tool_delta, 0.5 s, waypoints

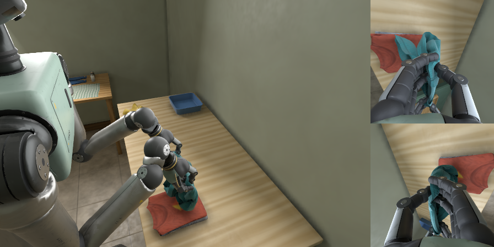R 16 626 524, 42 88 22, -84 47 -27, 0, tips 0 -6 143, 23 2 144, 0 12 148, -23 4 144. L -40 627 668, 46 88 11, 82 -47 34, 3, tips 0 10 146, 23 3 144, 0 -11 150, -23 -1 147. Base. Camera 897, 0 57 82, 100 0 0

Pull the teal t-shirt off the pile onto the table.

R498488480505501501499t500508497i500500500m500489496r500498499 L498512480495499500497t500486493i500500500m500515494r500506497 B500500500
